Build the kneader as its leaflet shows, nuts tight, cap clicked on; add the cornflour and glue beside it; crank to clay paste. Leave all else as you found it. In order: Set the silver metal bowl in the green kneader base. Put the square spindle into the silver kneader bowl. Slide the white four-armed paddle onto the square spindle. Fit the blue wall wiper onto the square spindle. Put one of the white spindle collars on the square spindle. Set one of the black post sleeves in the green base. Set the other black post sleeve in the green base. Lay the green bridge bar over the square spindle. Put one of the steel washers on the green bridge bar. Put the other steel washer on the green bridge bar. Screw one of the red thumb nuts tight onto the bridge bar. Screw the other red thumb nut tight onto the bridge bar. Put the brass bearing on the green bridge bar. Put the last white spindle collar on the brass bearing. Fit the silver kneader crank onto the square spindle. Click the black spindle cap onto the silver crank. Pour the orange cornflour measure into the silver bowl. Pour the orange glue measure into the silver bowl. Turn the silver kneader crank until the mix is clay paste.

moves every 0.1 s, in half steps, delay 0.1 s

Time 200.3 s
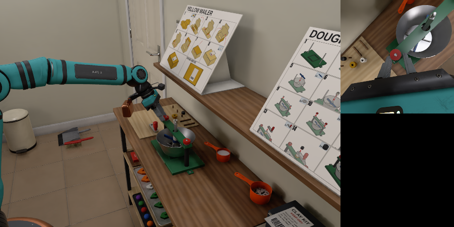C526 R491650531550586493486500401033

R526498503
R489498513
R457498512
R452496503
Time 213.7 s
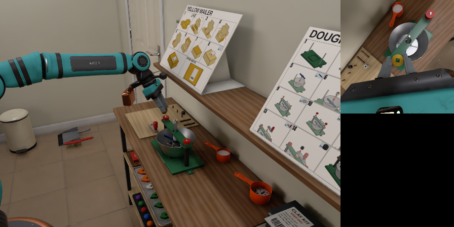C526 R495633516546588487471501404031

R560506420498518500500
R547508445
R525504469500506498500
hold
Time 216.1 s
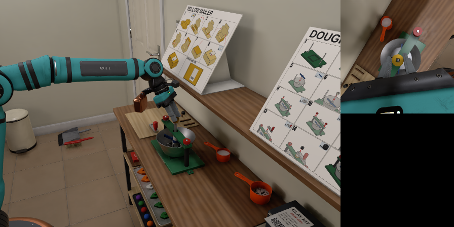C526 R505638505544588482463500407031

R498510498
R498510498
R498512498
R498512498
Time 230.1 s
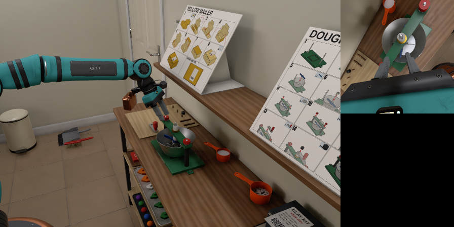C526 R489641519541591490460508409043

R449554612505550512500
R459564611501548510500
R464568608497548506500
R468570608492548505500
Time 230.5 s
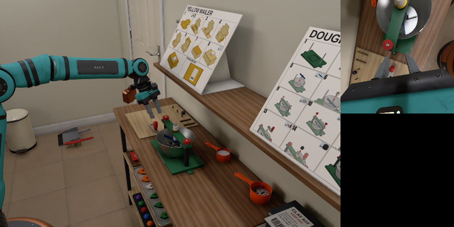C526 R480650537532593482435508424043

R468568606490548505500
R470566605490546503500
R471562597490542501500
R474554585490538501500
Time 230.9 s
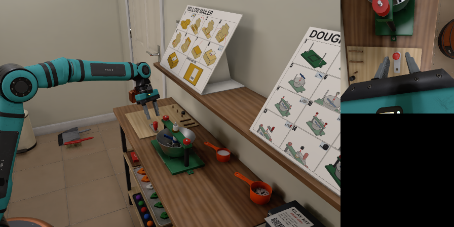C526 R475662555523592470417502444043

R480540564492530501500
R486528546494520501500
R492514525498512500500
hold
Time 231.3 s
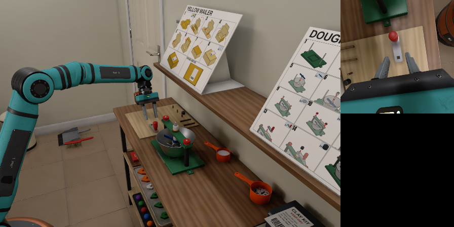C526 R471669566517591462409500459043

hold
hold
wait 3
R498508498
R498520496
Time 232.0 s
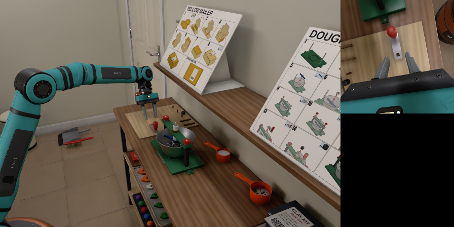C526 R471670567517591462408500460043

R501534490
R504540483498498498500
R506536479
R504526482
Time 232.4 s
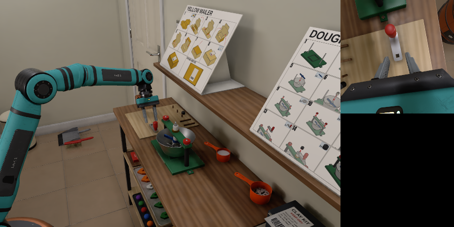C526 R472676566517591461408500460043

R503514488
hold
hold
hold
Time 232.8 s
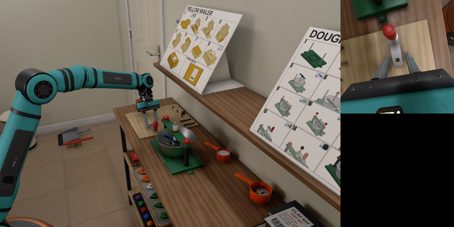C526 R472679564518590461409500460043

R500496498502500500460
R500496498502500500460
R500496498502500500467
hold
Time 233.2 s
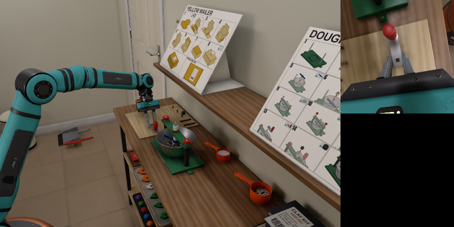C526 R472679564517591461409500460026

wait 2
R497482494500502500500
R497466488500500502500
R497446468500496502500
R499434444500490500500
R498420418500482500500
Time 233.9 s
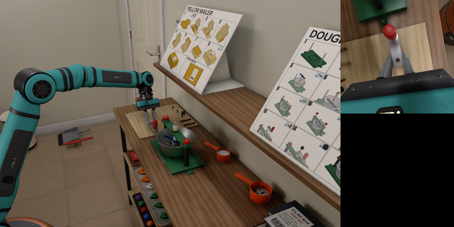C526 R472673562517591462409500459026

R498408400500478500500
R499402390498476500500
R507402385498476500500
R513406390498478498500
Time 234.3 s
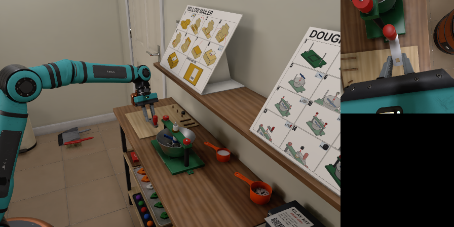C526 R472659546522591464415500448026

R518412398500478498500
R516428418500482498500
R514446436500488500500
R512464457500492500500
